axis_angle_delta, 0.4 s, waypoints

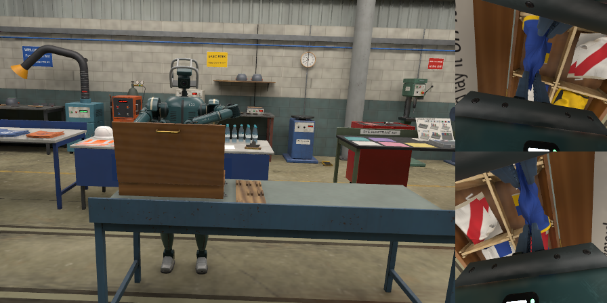R 474 -51 194, 26 11 -96, 96 -6 26, 4. L 485 36 199, 27 -15 -95, -96 6 -28, 11. Base. Camera 2490 272 663, -98 2 -20, 1 100 3

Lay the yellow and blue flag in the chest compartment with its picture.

right position: 4.9 0.3 -9.4; rotation: -0.03 -0.99 -0.16 10.7; gripper: 0.5
left position: 5.2 0.2 -9.5; rotation: -0.15 -0.98 -0.17 10.5; gripper: 0.8
base: 0.0 0.0 0.0
